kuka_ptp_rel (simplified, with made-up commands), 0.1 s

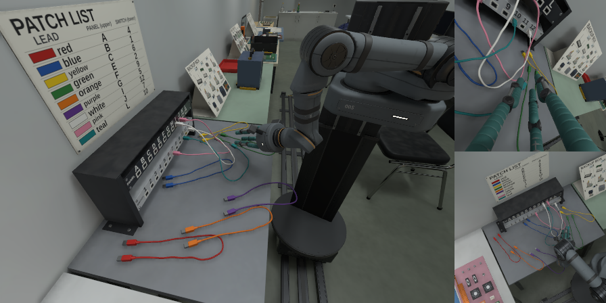R joints -52 109 76 115 69 -84 123, 236 -360 90, -24 -85 -46, -12 -44 89, 30. Torso joints 828. Base. Camera 843 -49 576, -66 -41 -63, -52 86 -1

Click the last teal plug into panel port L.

PTP_REL {A1 0.63, A2 -0.44, A3 2.33, A4 -2.28, A5 0.36, A6 -0.23, A7 0.23}
